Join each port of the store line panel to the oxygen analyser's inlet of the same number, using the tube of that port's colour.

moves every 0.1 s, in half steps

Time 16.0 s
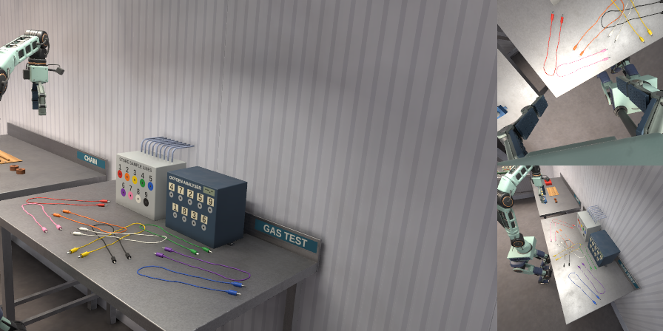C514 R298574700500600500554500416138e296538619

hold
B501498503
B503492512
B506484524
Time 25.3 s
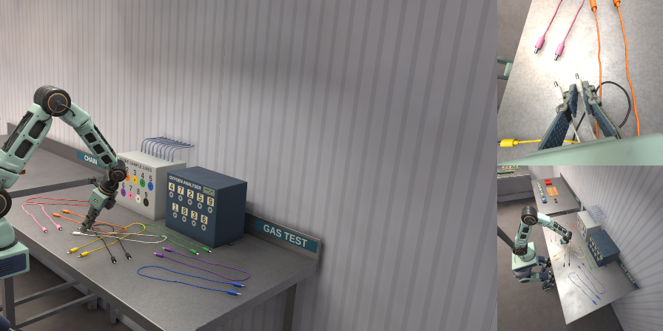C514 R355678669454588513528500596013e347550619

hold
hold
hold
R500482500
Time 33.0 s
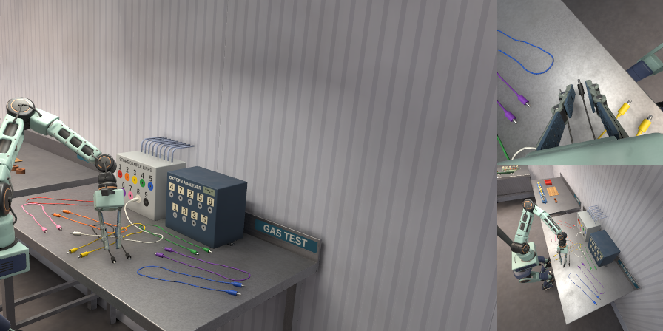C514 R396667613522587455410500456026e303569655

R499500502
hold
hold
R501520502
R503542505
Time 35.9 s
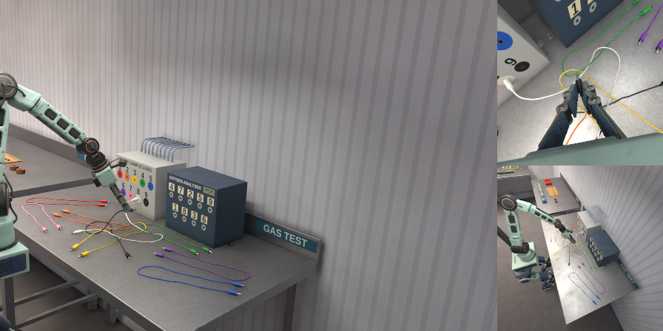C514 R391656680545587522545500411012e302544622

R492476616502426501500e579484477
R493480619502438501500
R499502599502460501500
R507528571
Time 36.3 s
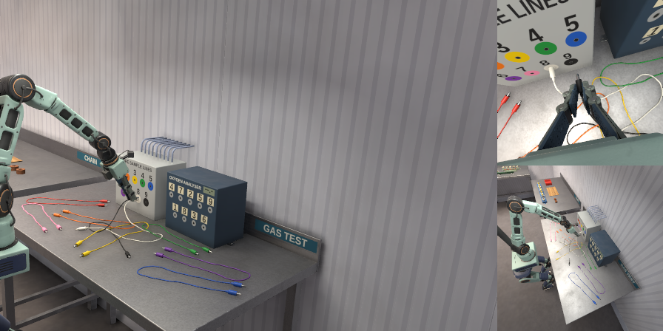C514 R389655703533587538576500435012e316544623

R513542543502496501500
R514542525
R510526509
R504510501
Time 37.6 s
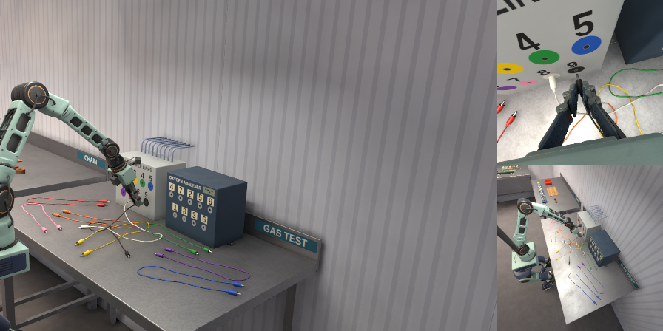C514 R394662710531587537576500435012e322550634

R515500515
R521500523
R529500531
R532502534
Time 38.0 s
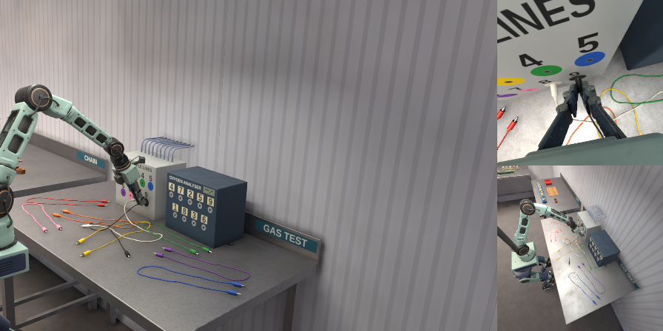C514 R397662713530589536576500435012e324553637

R533500537
R533500537
R527500529
R518500518
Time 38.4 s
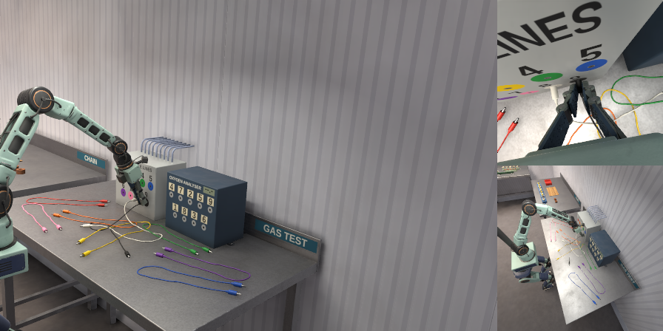C514 R398662714528590534576501435012e325554639

R505498506
R501498498
R497498495
hold
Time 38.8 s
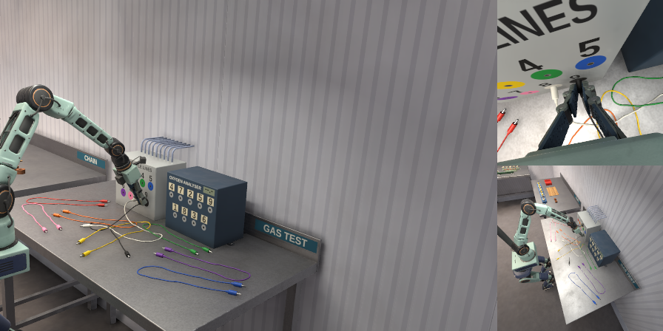C514 R398663714531588537576501435012e325552636

hold
R499498496500500500514
hold
hold
R495496494
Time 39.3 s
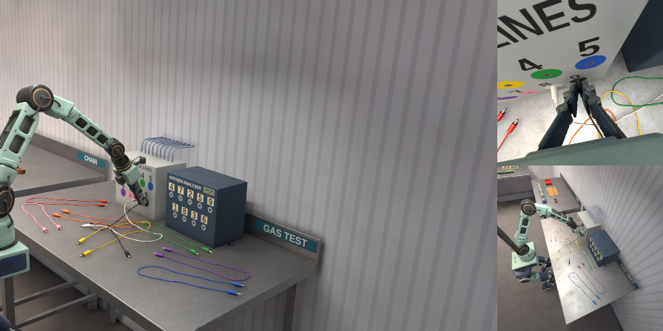C514 R398663714531587537576501435012e325552636

R496492493
R495488490500502500515
R493480490
R492474485
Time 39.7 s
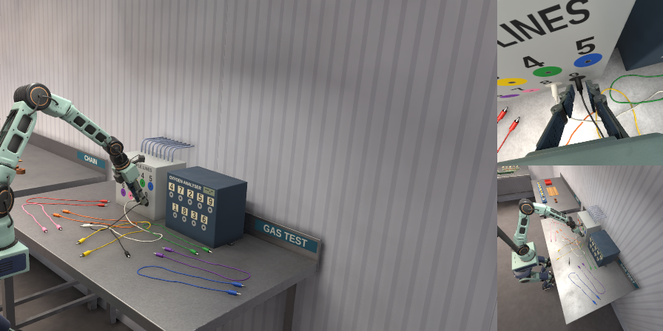C514 R397660713531587537576501435027e323551634

R510464465
R535462443501502498500
R566474423502514499500
R586488417502526501500
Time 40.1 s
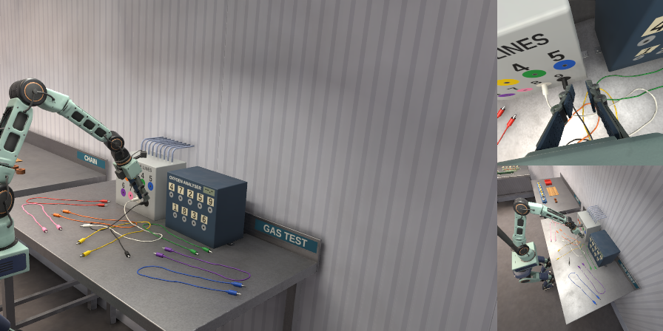C514 R404653701534587537573501431027e324546626

R598500414504540501500
R600502414507550498500
R597502416507556496500
R597502417506556495500
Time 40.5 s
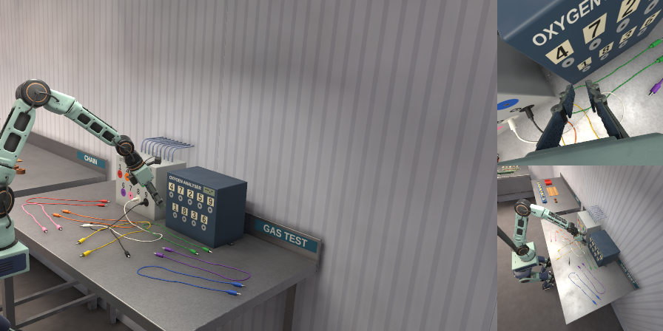C514 R425653683545585527545504411027e328548628

R598502418506558495500e508536552
R596502419506556495500e513544558
R596506419504556493500
R597510416504558493500
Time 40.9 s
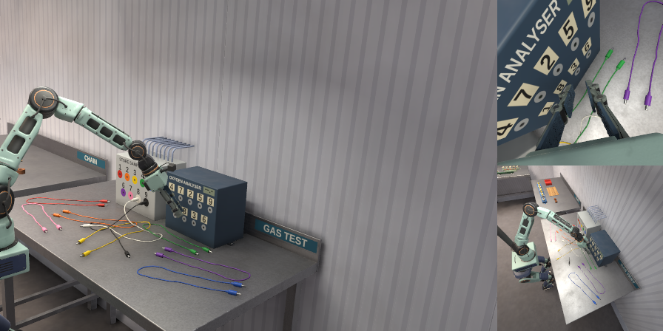C514 R447653665556583509504508400027e332557639

R594522419504556493500
R591532422502550492500
R579546433500538494500
R561554449501524496500
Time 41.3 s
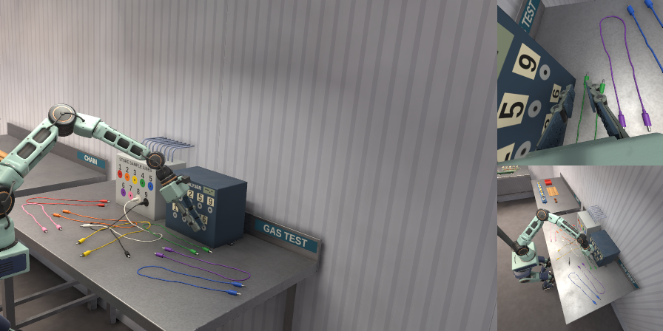C514 R466660649559580489468510406027e344573650

R536548469501512496500
R511532491
R498516501
hold
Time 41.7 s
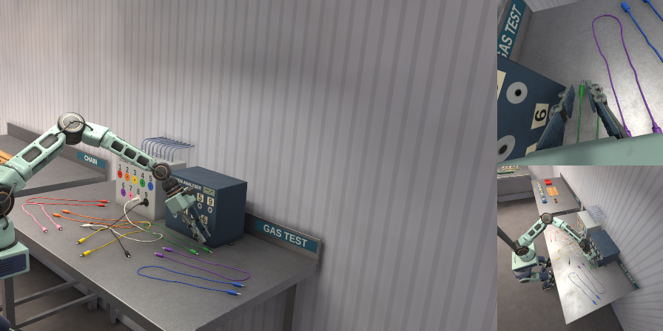C514 R471667645559579486463511408027e349578652

hold
hold
hold
R503522505
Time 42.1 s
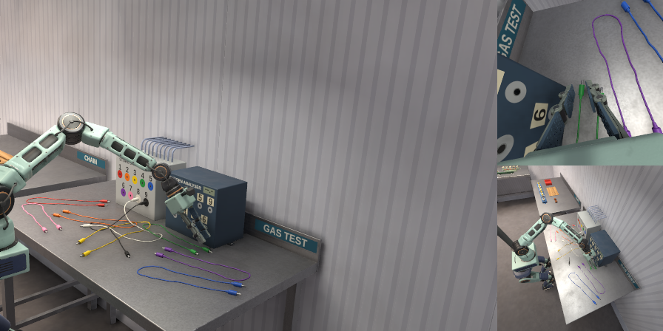C514 R471668645560579486463511408027e349578651

R505542510500502500500
R505548510
R502540507
R501522502
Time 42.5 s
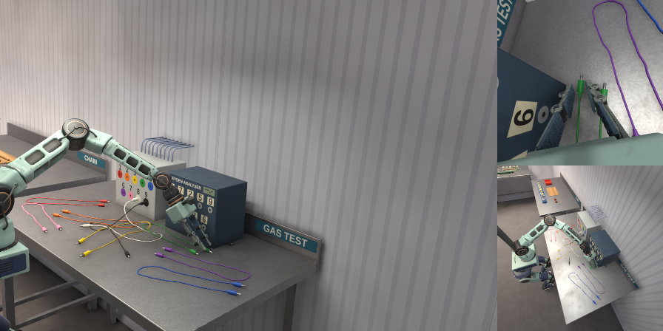C514 R472677646559579485462511408027e351584654

hold
R500504500
R500504500500500500473
hold
hold
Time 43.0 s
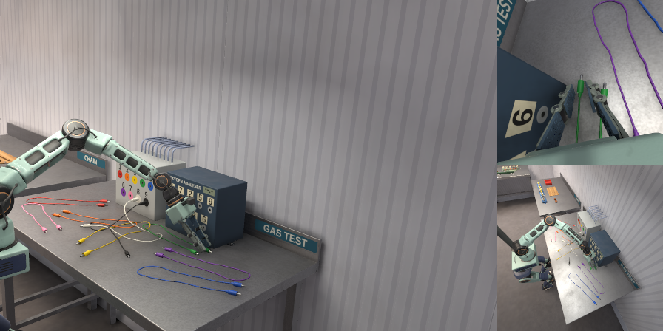C514 R472677646560579485462511408027e351584654

hold
hold
hold
hold
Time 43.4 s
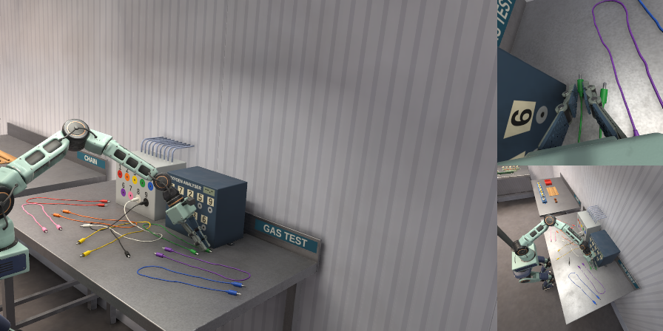C514 R472677646560579485462511408013e351584654

hold
hold
hold
hold
hold
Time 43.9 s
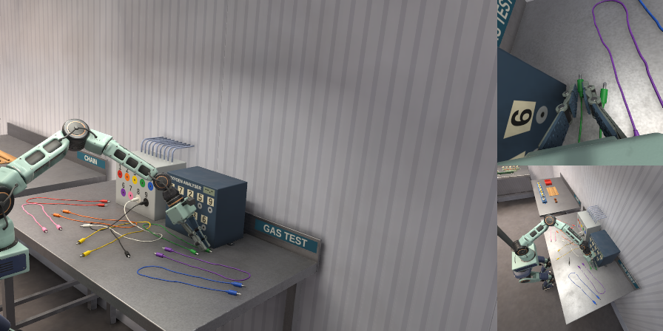C514 R472677646560579485462511408013e351584654

R500480500
R494456505500498500500
R474430519500492500500
R450418536498486501500
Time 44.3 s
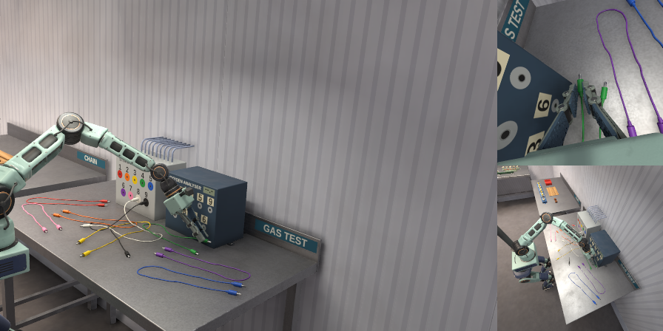C514 R468666649560579488466511407013e347578653

R428420548498472501500e426426481
R415434557495460503500e425412458
R406450560495452503500e435410436
R402462567495446503500e445416424
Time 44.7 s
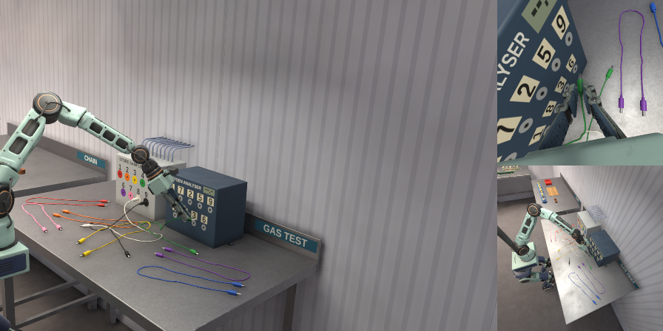C514 R448653662560580505497508400013e331560644

R399474569495444503500e456428421
R399480569495444503500e468440422
R399482569496444501500
R399484569496446501500
